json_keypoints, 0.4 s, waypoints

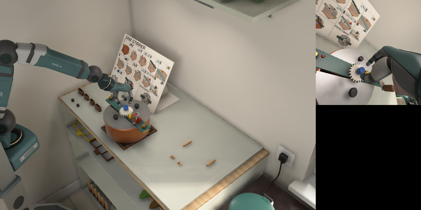R 445 -387 191, -1 -7 -100, 75 -66 4, 17, tips 15 24 124, 15 70 125, 7 44 74. Base. Camera -647 -1158 1270, 68 37 -64, 45 -89 -4
{"arm": {"points": [446.7, -378.3, 311.1, 431.2, -374.8, 190.7, 459.1, -399.7, 192.2], "thumb": [15.2, 24.2, 124.2], "index": [15.0, 69.5, 125.4], "middle": [6.6, 43.7, 74.1]}, "base": [0.0, 0.0, 0.000]}

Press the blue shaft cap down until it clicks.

{"arm": {"points": [460.5, -414.9, 319.4, 449.5, -403.0, 199.0, 474.9, -430.5, 199.8], "thumb": [15.4, 24.9, 124.3], "index": [14.8, 70.2, 125.0], "middle": [6.6, 43.9, 74.2]}, "base": [-0.6, 0.0, 0.001]}
